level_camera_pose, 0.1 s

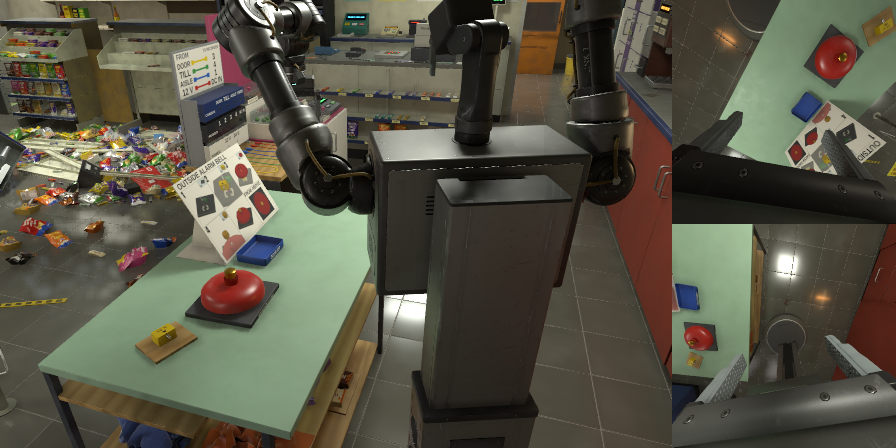R 295 230 1243, 0 100 0, 100 0 5, 110. L -118 371 1303, 0 100 0, -100 0 -5, 110. Base. Camera 1623, -1 47 88, 100 2 0
R574557561500600500600500505110 L471593576500600500400500495110 B500500500

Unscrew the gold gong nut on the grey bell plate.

L470593575500600500400500499070
